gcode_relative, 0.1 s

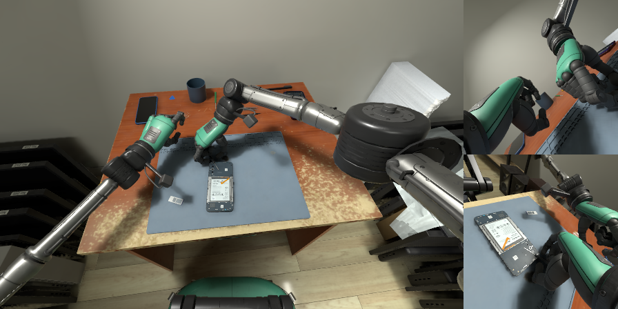R 496 60 765, -16 -6 -99, -43 90 1, 10, tips 17 29 106, 18 65 108, 6 43 74, -10 40 66, -22 39 60. L 578 161 825, 73 -24 -63, -54 37 -76, 10, tips 17 -29 107, 18 -65 108, 7 -44 74, -10 -41 65, -21 -40 59. Base. Head 0 44. Camera 148 0 1258, 60 0 -80, 0 -100 0

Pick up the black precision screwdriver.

T1 G91 G1 X0.3 Y0.1 Z-0.4 A0.0 B0.0 C0.0 S10.3
T2 G91 G1 X0.0 Y0.0 Z0.0 A0.0 B0.0 C0.0 S10.2
